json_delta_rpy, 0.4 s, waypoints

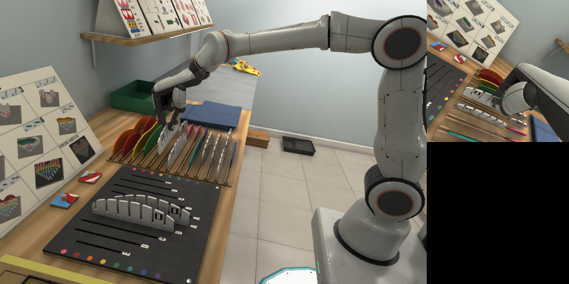R 705 -88 942, 0 -1 -100, 100 -2 0, 0, tips 21 57 176, 24 77 178, 9 64 90, -14 60 80, -31 60 72. Base. Camera 407 641 1302, 17 -87 -46, -96 -25 12

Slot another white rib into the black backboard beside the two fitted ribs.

{"arm": {"position": {"x": -9.5, "y": 32.3, "z": 40.5}, "rotation": {"roll": 0.2, "pitch": -0.4, "yaw": 13.5}, "thumb": {"thumb_x": 1.3, "thumb_y": 13.5, "thumb_z": -4.9}, "index": {"index_x": 2.0, "index_y": -14.0, "index_z": -5.0}, "middle": {"middle_x": 0.0, "middle_y": 0.1, "middle_z": 0.0}, "ring": {"ring_x": -0.2, "ring_y": 0.4, "ring_z": -0.1}, "little": {"little_x": 0.5, "little_y": 0.0, "little_z": -0.2}}, "base": {"forward": 0.0, "left": 0.1, "turn_left": 0.0}}
